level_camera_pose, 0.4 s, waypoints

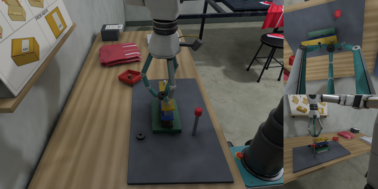R 50 380 452, 0 100 0, -65 0 -76, 26, tips 0 -20 199, 18 9 199, -16 10 199. Camera 542, -2 64 77, 100 4 0
R513595363500600500435500424026t500500500i500500500m500500500

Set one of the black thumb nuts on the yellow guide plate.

R514595362500600500435500424011t500506499i488493496m510496497
